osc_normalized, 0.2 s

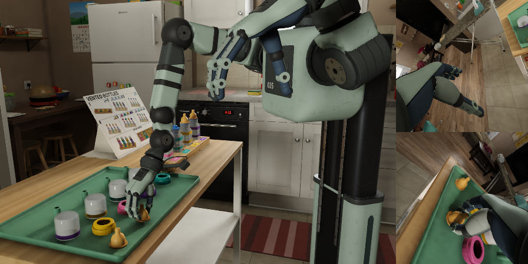R 491 -40 28, 0 -1 -100, 82 58 -1, 22, tips 13 23 104, 20 57 105, 6 57 105, -8 34 51. L 387 410 394, 0 0 -100, -100 0 0, 81, tips 13 10 103, 18 -89 104, 3 -90 105, -11 -90 102. Base. Camera 571 820 442, -26 -94 -23, -96 27 -1

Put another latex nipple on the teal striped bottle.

[-0.030, -0.146, 0.122, -0.001, 0.002, -0.069, 0.46, -0.002, -0.025, 0.001, 0.001, 0.009, 0.000, 0.000, 0.010, -0.002, 0.000, 0.006, -0.014, 0.000, 0.002, -0.001, 0.000, 0.000, 0.000, -1.00, 0.000, 0.000, 0.000, 0.000, 0.000, 0.000, 0.000, 0.000, 0.000, 0.000, 0.000, 0.000, 0.000, 0.000, 0.000]
